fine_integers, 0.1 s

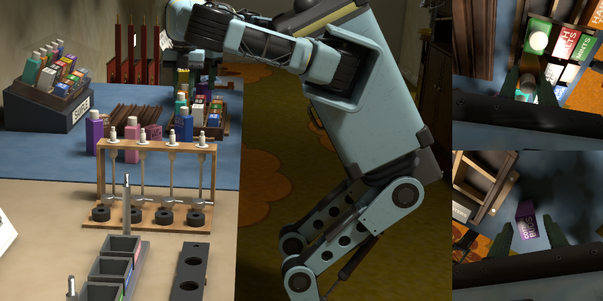R 419 -221 76, 1 -1 -100, 77 -64 1, 52. L 461 51 108, 0 0 -100, -100 0 0, 29. Base. Camera 298 1829 525, 2 -95 -31, -100 -3 4
41856,-22143,7596,28339,13244,24,5168,46077,5050,10794,22240,-22168,-6,2949,0,0,0

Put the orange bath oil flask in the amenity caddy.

41847,-22145,6888,28312,13305,32,5168,46041,5093,9227,22243,-22173,14,2351,13,0,0
